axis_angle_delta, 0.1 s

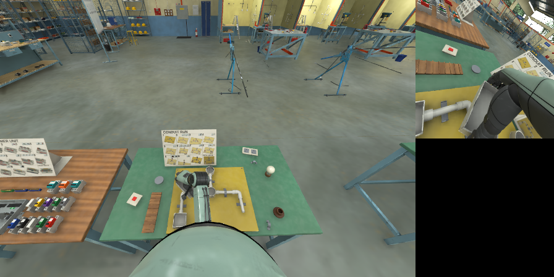R 510 139 125, 0 0 -100, 69 72 0, 115, tips 19 -19 144, 27 132 145, 5 131 147, -16 130 144. Base. Head 0 45. Camera 111 0 953, 71 0 -71, 0 -100 0

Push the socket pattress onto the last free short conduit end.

position: 0.0 0.0 0.0; rotation: -0.12 -0.99 0.04 0.1; thumb: -0.2 1.0 0.2; index: 0.0 -1.0 0.3; middle: 0.0 -0.7 0.1; ring: 0.1 -0.6 0.2
base: -5.1 0.0 0.0
